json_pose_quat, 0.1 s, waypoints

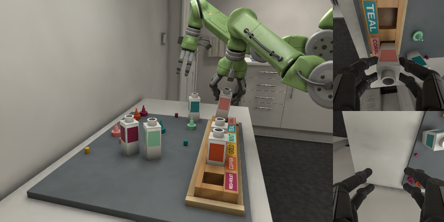R 591 -391 208, 24 -9 -97, -13 98 -12, 62, tips 18 -39 147, 18 39 147, -18 39 147, -18 -39 147. L 399 -192 152, 10 -36 -93, 99 -2 12, 37, tips 18 26 146, 18 -27 146, -18 -27 146, -18 27 147. Base. Camera 403 652 355, 23 -92 -31, -97 -25 2
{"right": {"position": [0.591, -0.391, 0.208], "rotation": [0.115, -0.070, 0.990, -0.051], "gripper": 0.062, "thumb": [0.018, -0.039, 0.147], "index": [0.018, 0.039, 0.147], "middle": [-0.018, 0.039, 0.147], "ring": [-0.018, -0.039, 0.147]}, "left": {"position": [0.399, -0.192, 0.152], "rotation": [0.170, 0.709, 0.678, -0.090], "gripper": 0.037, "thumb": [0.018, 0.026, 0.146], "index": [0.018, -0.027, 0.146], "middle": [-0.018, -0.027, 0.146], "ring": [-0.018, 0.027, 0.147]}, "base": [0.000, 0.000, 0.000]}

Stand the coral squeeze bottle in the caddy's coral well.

{"right": {"position": [0.591, -0.390, 0.208], "rotation": [0.115, -0.063, 0.990, -0.051], "gripper": 0.061}, "left": {"position": [0.400, -0.192, 0.142], "rotation": [0.131, 0.709, 0.687, -0.089], "gripper": 0.022, "thumb": [0.018, 0.017, 0.144], "index": [0.018, -0.014, 0.143], "middle": [-0.018, -0.014, 0.143], "ring": [-0.018, 0.014, 0.143]}}
